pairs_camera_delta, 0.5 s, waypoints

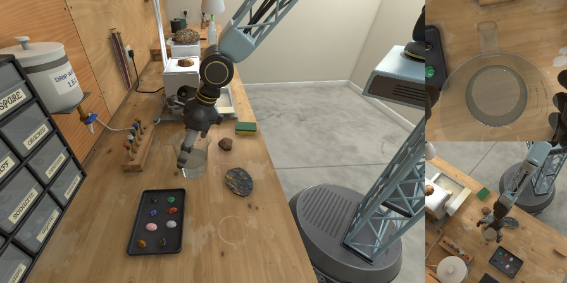R -76 10 673, -31 70 64, 20 -61 76, 142, tips 0 -83 177, 30 83 178, 0 83 178, -30 83 178. Camera 530, -2 -78 -63

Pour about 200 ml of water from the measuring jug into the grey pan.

position x=+0 y=+11 z=+10 rotation rx=-0.1 ry=-0.1 rz=+0.1 grip=-10 thumb thumb_x=+0 thumb_y=+3 thumb_z=-1 index index_x=+0 index_y=-6 index_z=-1 middle middle_x=+0 middle_y=-6 middle_z=+0 ring ring_x=+0 ring_y=-6 ring_z=+0
